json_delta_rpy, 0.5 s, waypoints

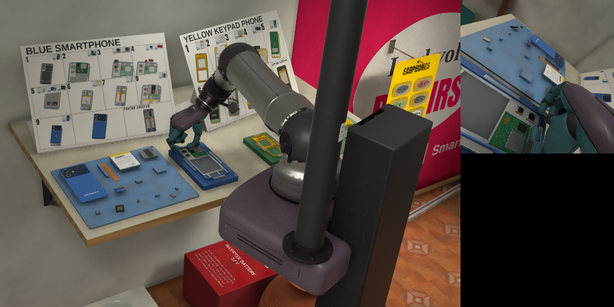R 613 -226 14, 3 12 -99, 29 95 13, 12, tips 18 28 105, 17 67 108, 7 43 74, -10 41 65, -21 39 59. Base. Camera -526 970 1042, 53 -66 -53, -75 -66 7

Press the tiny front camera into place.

{"arm": {"position": {"x": 0.2, "y": 2.0, "z": 10.1}, "rotation": {"roll": 0.2, "pitch": 0.2, "yaw": 0.0}, "grip": 0.14, "thumb": {"thumb_x": -1.1, "thumb_y": -1.7, "thumb_z": 3.5}, "index": {"index_x": -0.2, "index_y": 0.0, "index_z": 0.0}, "middle": {"middle_x": 0.0, "middle_y": 0.0, "middle_z": 0.2}, "ring": {"ring_x": 0.0, "ring_y": 0.0, "ring_z": 0.2}, "little": {"little_x": 0.4, "little_y": 0.0, "little_z": 0.0}}}
